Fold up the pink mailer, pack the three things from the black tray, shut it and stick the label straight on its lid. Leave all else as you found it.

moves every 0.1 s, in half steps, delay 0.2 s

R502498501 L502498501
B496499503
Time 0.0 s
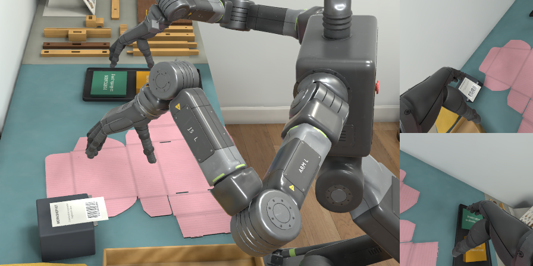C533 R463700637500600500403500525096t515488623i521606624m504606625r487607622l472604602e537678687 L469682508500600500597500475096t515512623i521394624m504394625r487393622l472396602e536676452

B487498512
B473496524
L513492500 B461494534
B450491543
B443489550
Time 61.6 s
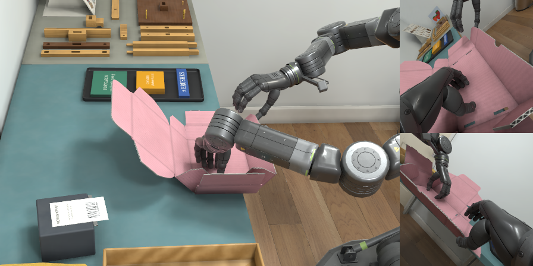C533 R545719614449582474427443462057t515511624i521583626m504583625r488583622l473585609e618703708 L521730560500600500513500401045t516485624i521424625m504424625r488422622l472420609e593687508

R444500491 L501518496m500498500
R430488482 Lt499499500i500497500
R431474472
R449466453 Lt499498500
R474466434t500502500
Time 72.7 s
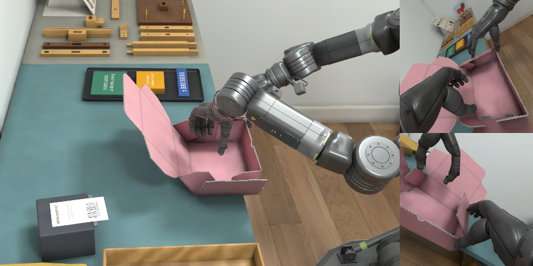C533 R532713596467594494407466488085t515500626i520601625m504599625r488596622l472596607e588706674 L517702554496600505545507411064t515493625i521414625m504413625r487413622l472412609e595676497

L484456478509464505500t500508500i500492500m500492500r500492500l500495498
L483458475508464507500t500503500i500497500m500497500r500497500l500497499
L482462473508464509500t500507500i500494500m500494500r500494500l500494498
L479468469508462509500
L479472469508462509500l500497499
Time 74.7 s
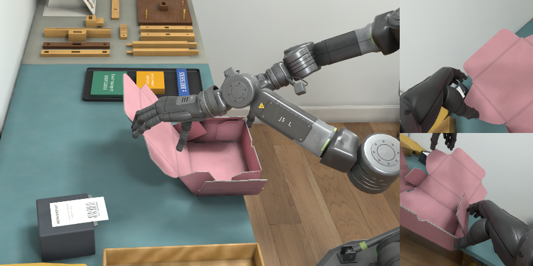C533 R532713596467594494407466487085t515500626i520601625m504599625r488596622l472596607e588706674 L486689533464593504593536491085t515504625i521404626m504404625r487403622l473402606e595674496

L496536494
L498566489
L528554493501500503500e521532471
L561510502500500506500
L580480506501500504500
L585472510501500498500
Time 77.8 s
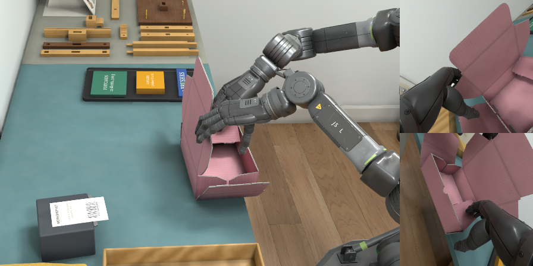C533 R530716597478597510434493425088t515496624i521599625m504599624r488599622l472598605e585694680 L521690535469595503595531491086t515504625i521403625m504403625r487403622l473402606e610678477

R487506506499468489500t500504500i500497500m500496501l500498501
R488506504499468489500t500505501i500498501r500497500l500497501
R488506504499468491500t501516501i500491501m500494501r500495500l500496502
R489506502501470492500t501529500i499484501m501491501
R489506501503470491500t501531497i499484500m501490500r500496500l500497501
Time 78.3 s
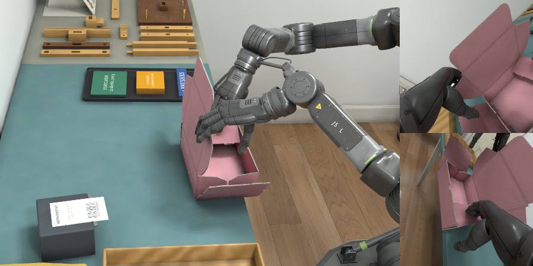C533 R527716598483598504457496410080t515501625i521595626m504596625r488595622l473595607e584692681 L521690535469595503595531491086t515504625i521403625m504403625r487403622l473402606e610678477

R490504499503470491500t502532492i500480498m501486499r500496500l500497501 Li500501500
R492504499503470492500t499483500i501503499m500496500r500495500l500496501
R492504497502470494500t499474501i501508499
R491504495502470494500t499481502i500503500m500495501r500491500l500491501
R491506497502472494500t500494500i500501500m500498501r500496500l500497500 Li499500500
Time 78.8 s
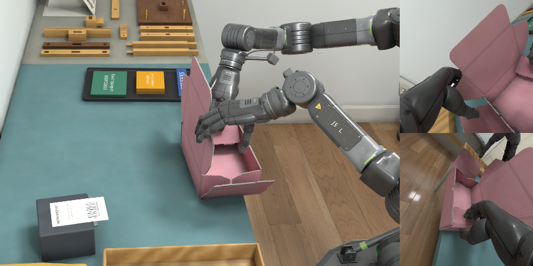C533 R524716597489599501486499401053t515516625i521583625m504584625r488587622l473589609e581690675 L521690535469595503595531491085t515504625i521404625m504403625r487403622l473402606e610678477

R493506496502472494500t500502500i500498500r500499500l500499500
R494512494506476496500i500499500r499500500l500501500
R497518490510480495500t500503500i500497500m500499500r500498500l500498500
R499526489516490497500t500504500m500498500
R501530490517498500500t500507500i500497500m500497500r500494500l500494500
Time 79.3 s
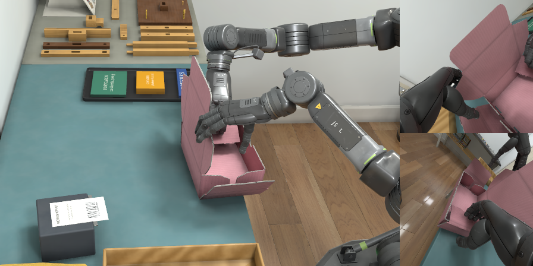C533 R522719595493600502510503401055t515512625i521582625m504581625r487582622l473584609e577688666 L521690535469595503595531491085t515504625i520403625m504403625r487403622l473402606e610678477

R501524496516500501500m500498500
R501516503513500500500
R501512504508502501500
R502512505508502501500
R502508505t500505499i500495500m500495500r500499500l499498500
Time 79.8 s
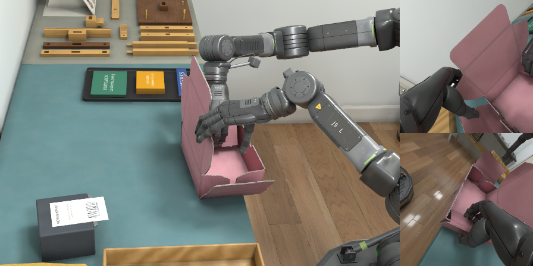C533 R522724594493599514511514402046t515518625i521579625m504580625r487577622l473578609e575687661 L521690535469595503595531491085t515504625i520403625m504403625r487403622l473402606e610678477

R501504503504500501500m500495500l499495500
Rm500495499r500499500l500495500
R501502503t500504500i500496500m500495500r500499500l500495500
R501502503502500501500t500505499i500496499
R501502504t500507499i500496499m500495500r500498500l500498500
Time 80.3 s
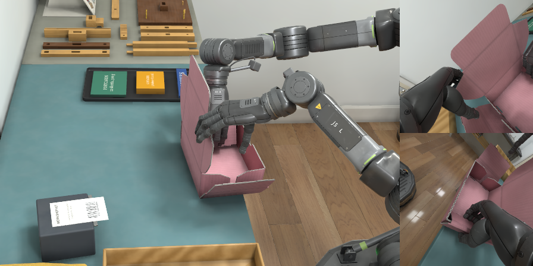C533 R522726595493598517510518402039t515522624i521575626m504576625r487576622l472573609e575687661 L521690535469595503595531491085t515504625i520403625m504403625r487403622l473402606e610678477

R500498506t501508498i500496499m500495499l500498500
R501498509t501509499i500496500m500495499r500498500l500498500
R501498509t501509499i500495500m500494499r500498500l500498500
R502498507t500508498i500495499m500494498l500498500
R500496506t500509498i500493499m500493499r500498499l500497500
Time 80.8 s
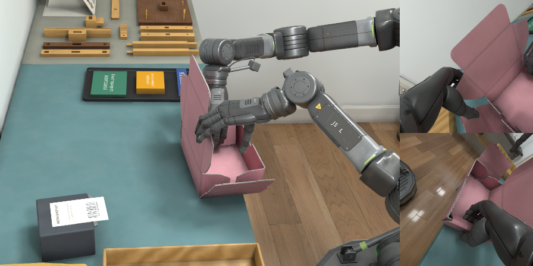C533 R522726596492598518510519402028t516528623i521570625m504572625r487573622l472570609e576687662 L521690535469595503595531491085t515504625i520403625m504403625r487403622l473402606e610678477

R500496506t500510498i500493499m500493499r500498499l500497500
Rt501510498i499494499
R503496503t501511497i499493498m500493498l500497500
Rt501512496i500492498m500492498r500499500l500497500
Rt501513496i500492498l500497500 Li501500500
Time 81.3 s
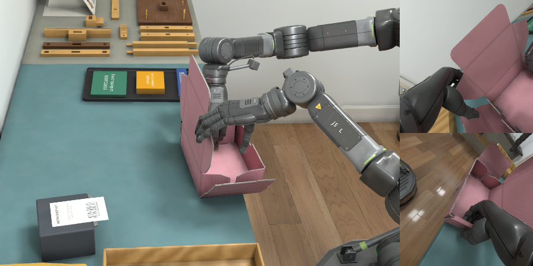C533 R521726597492598518510519402017t516533623i521565625m504567625r488571621l472566609e576687663 L521690535469595503595531491085t515504625i520403625m504403625r487403622l473402606e610678477

Rt501514496i500492498r500499500
Rt501515495i500492498m500493498r500499500l500498500
Rt501515495i500491498m501492498r500499500
Rt501515494i499490497m501491497r500498500l500498500
Rt501515495i499490497m500491497l500497499
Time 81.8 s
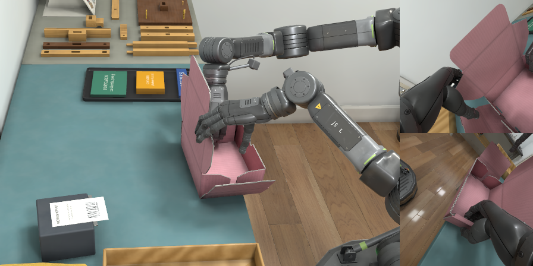C533 R521726598492598518510519402008t516538622i521560624m504562625r488569621l472562609e576687663 L521690535469595503595531491085t515504625i521403625m504403625r487403622l473402606e610678477

Rt501516494m500492497r500498500
Rt501517493i500490497m500492497r500498500
Rt501519492i500489496m501491496r500498500l501498500
R499496502t501520491m501490496r500498500
Rt501521490i499488495r500498500
R501498503t502523490i499487495m500489496r500498500l500498499
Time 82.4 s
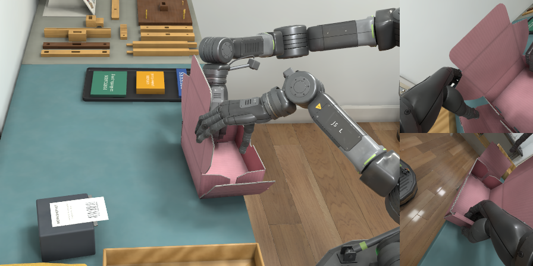C533 R521726598492598518511519402005t516539622i521558624m504560625r488566621l473560609e576687663 L521690535469595503595531491086t515504625i521403625m504403625r487403622l473402606e610678477

hold
Rt502525488i499486494m500488495r500498500 Li499500500
Rt502526487i499485494r500497500l501498500 L500492500
R503498503500502500500 L487466487
R505496504t502528486i498484493m501487494r500497499e500494506 L482438479t500499500i500503500m500502500r500502500l500502501
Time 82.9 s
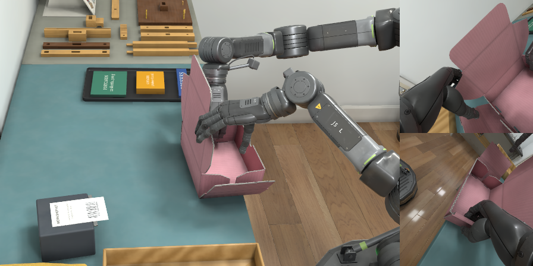C533 R521726598492598518511519402005t516539622i521558624m504560625r488563621l472560609e576687663 L521690535469595503595531491086t515504625i521403625m504403625r487403622l473402606e610678477

R507496504500504500500t503529485i498483493r500497499l500498499 L511432491499500502500t500497501m500501500
R507496504 L555446513501498504500t500485501i500508501m500504500r500506500l500505502
R507498504500504500500t503531484i500482493m500486494 L585470529t500498499i501504500m500505500r500504500
R507496504 L591488544501496504500t500499499i501504500m500505500r500504500l500504502
R507498504t503532483i499481492m500486493r501497499 L575510566498496506500t500502499i500502500m500504500r500503500
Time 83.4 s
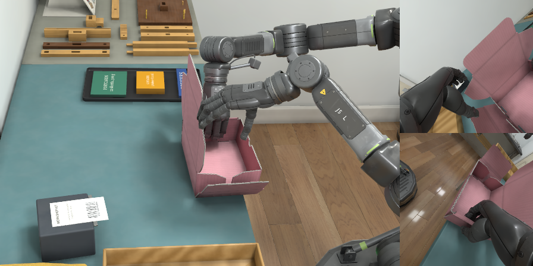C533 R522726599493598518508519402004t516539622i521558625m505559625r487561621l473559608e576686665 L528677535467594503594533492071t515494626i521410626m504407625r487408622l473407608e611673475

R505498504500504500500 L553524586496498505500t500498500i500503500m500504500r500504500l500503501e467506533
R504500506 L536534597495498502500t500497500e453506551
R504498506502504501500 L529534599496496501500t500497500i500503500m500503500r500503500l500503500
R507496504 L527534600495498502500t500497500l500502500
R508496503500502500500 L527536600495498502500t500497500i500503500m500503500r500503500l500502500
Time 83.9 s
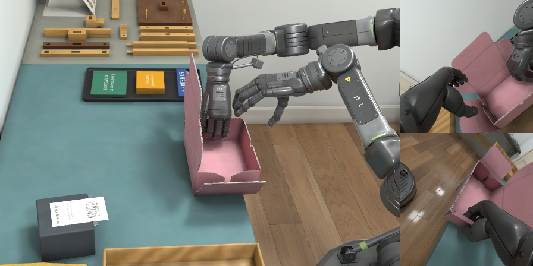C533 R523726600494598518506519402004t517539623i524557625m505559625r488560620l473558608e577687667 L540683554464593500593536493067t515495625i521413626m504413625r487412622l473411609e603675484

R508498503500502500500 L522538596497498503500t500497500
R508498503500504500500 L517540597497498503500t500497500r500502500l500502500e460514586
R507498504 L514542596495500502500t501483498i500509499m500505499l500501500e466512588
R507496504t501532483r500498500l501500500 L512542595495500502500t500497500i500502500m500502500r500502500l500501500e471514590
R508496503500502500500 L510544594496500501500t500494500i500504500m500503500e477518592
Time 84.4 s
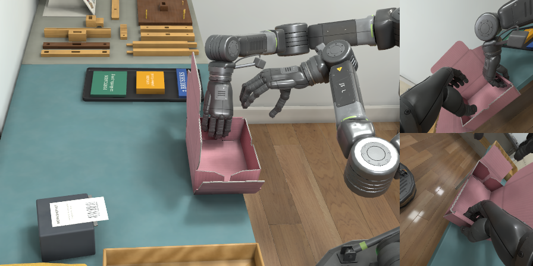C533 R525726600494598519503519402004t517539623i524557625m505559625r488560620l473558608e577687668 L545693580461592495592538494059t515490625i521417626m504416625r487416622l473414609e591679507

R506496502502504501500m500486493l499500500 L510540588496500501500t499506500i500497500m500499500e485516586
R504498501 L507524553m500499500
L504508518499502502500
R503500497500500500500r500497499l501500500 Lt500502500
hold
